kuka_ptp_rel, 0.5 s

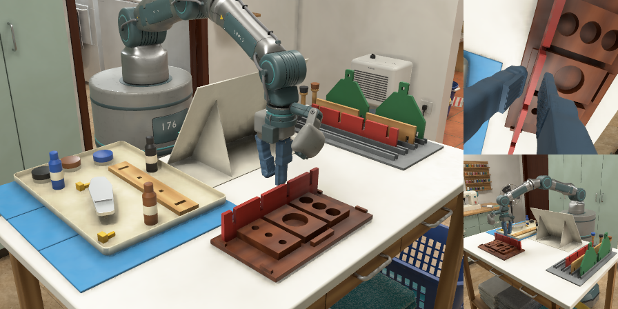R joints 12 65 47 0 68 76, 765 -161 972, 0 0 -100, 100 3 0, 18. Torso joints 264. Base. Camera 1470 -979 1513, -66 63 -41, 69 72 -1

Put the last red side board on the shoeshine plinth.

PTP_REL {A1 -4.28, A2 -3.97, A3 7.00, A4 0.04, A5 -3.05, A6 -4.42}
GRIP(23.4)
